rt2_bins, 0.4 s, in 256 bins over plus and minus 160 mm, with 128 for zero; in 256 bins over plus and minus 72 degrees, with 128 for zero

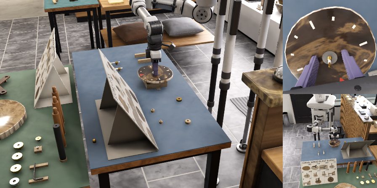R 501 284 75, 0 0 -100, -11 99 0, 47. Base. Camera 501 1720 834, 4 -85 -53, -100 -3 -3

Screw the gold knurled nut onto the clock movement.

0 127 129 149 128 128 129 147 128 128 128
